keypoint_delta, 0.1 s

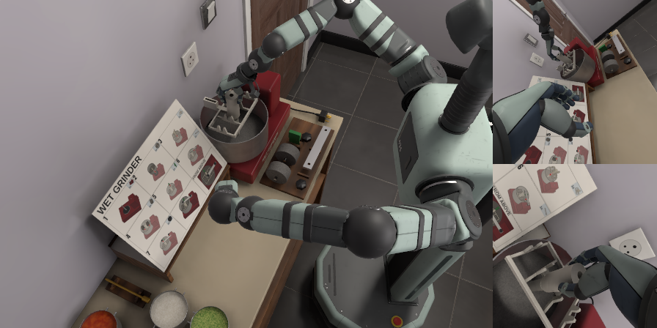R -85 1004 913, 2 100 3, -98 1 20, 33, tips 13 16 104, 18 60 105, 4 63 105, -11 56 102. L -70 940 497, -1 100 0, 9 0 -100, 45, tips 12 -11 104, 18 -68 105, 3 -68 105, -10 -69 102. Base. Camera 2085, -3 83 55, 100 4 0

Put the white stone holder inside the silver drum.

R501511501485500502514500497t501523494i500487496m500493498r500498500 L501499500500501500500501500t500500500i500500500m501500500r500500500 B500500500
